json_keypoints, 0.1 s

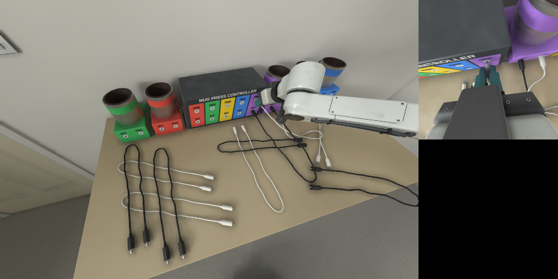R 909 -145 112, 60 1 -80, 1 -100 0, 12. Base. Head -14 54. Camera 513 177 498, 56 -15 -81, -25 -97 0
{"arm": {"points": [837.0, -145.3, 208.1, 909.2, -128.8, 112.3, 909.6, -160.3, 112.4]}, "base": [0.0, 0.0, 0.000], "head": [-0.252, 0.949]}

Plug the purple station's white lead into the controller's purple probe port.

{"arm": {"points": [844.9, -145.3, 206.6, 917.5, -134.6, 111.1, 917.8, -154.6, 111.2]}, "head": [-0.254, 0.950]}
